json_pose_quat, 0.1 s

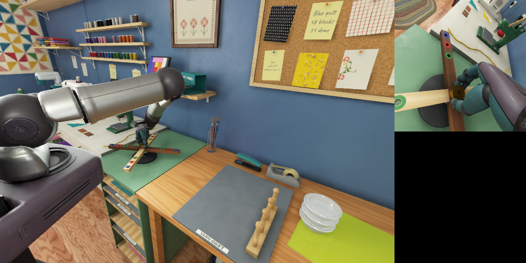R 605 74 847, -1 -2 -100, 45 89 -2, 25, tips 15 25 125, 24 66 126, 6 66 125, -10 40 58, -21 40 52. Base. Camera -187 -437 1328, 89 22 -40, 25 -97 2
{"arm": {"position": [0.605, 0.074, 0.847], "rotation": [0.002, -0.230, -0.973, 0.009], "gripper": 0.025, "thumb": [0.015, 0.025, 0.125], "index": [0.024, 0.066, 0.126], "middle": [0.006, 0.066, 0.125], "ring": [-0.010, 0.040, 0.058], "little": [-0.021, 0.040, 0.052]}, "base": [0.000, 0.000, 0.000]}

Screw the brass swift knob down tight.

{"arm": {"position": [0.605, 0.075, 0.846], "rotation": [0.002, -0.447, -0.895, -0.001], "gripper": 0.010, "thumb": [0.016, 0.043, 0.120], "index": [0.022, 0.057, 0.124], "middle": [0.005, 0.059, 0.123], "ring": [-0.010, 0.041, 0.057], "little": [-0.021, 0.041, 0.052]}}
